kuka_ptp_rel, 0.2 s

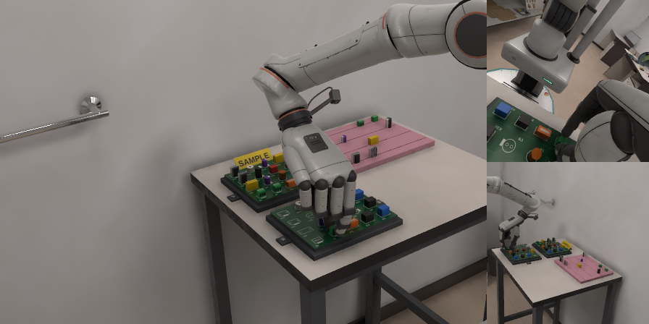R joints -20 26 90 -31 128 157, 452 187 46, -6 -1 -100, -100 6 6, 3, tips 22 51 176, 22 86 178, 10 64 89, -14 61 80, -32 59 72. Torso joints 348. Base. Camera -331 739 654, 81 -39 -44, -47 -88 -8

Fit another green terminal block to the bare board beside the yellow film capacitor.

PTP_REL {A1 0.03, A2 -0.56, A3 -1.18, A4 -2.24, A5 3.11, A6 -2.02}
GRIP(3.5)
SET_thumb({thumb_x 0.0, thumb_y -1.4, thumb_z 0.0})
SET_index({index_x 0.6, index_y -1.4, index_z -0.2})
SET_middle({middle_x 0.1, middle_y 0.5, middle_z 3.1})
SET_ring({ring_x 0.4, ring_y 0.2, ring_z 2.3})
SET_little({little_x -0.5, little_y -0.5, little_z 1.6})
